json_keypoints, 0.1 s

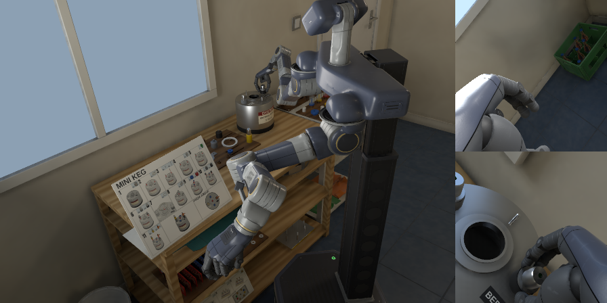R 190 -785 195, 0 0 -100, 86 -51 0, 28, tips 14 24 124, 24 67 125, 6 68 125, -10 43 56, -22 42 51. L 444 501 258, 0 0 -100, -95 -33 0, 45, tips 15 -17 124, 24 -76 126, 7 -77 125, -10 -40 66, -21 -39 60. Base. Camera 406 1125 979, 1 -85 -52, -100 4 -8
{"right": {"points": [190.7, -785.2, 314.9, 169.7, -772.5, 195.0, 211.2, -797.4, 194.8], "thumb": [14.4, 23.9, 124.0], "index": [23.9, 67.0, 125.2], "middle": [5.9, 67.6, 124.6], "ring": [-10.5, 42.8, 56.0], "little": [-22.0, 42.0, 51.2]}, "left": {"points": [444.4, 501.4, 378.0, 413.8, 490.8, 258.0, 474.9, 511.8, 258.0], "thumb": [15.0, -16.8, 124.1], "index": [23.8, -76.2, 125.5], "middle": [6.6, -76.6, 125.4], "ring": [-9.9, -40.4, 66.1], "little": [-21.0, -39.5, 59.6]}, "base": [0.0, 0.0, 0.000]}

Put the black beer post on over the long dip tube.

{"right": {"points": [191.1, -785.1, 312.7, 181.5, -770.9, 192.8, 199.7, -799.1, 192.7], "thumb": [16.4, 41.0, 119.9], "index": [22.5, 59.3, 123.2], "middle": [5.5, 59.9, 122.1], "ring": [-10.7, 43.2, 55.7], "little": [-21.3, 41.2, 51.1]}, "left": {"points": [445.0, 501.9, 377.6, 414.4, 491.3, 257.7, 475.3, 512.2, 257.6], "thumb": [15.1, -16.8, 124.1], "index": [23.8, -75.9, 125.5], "ring": [-10.0, -40.5, 65.3], "little": [-20.7, -39.5, 59.7]}}
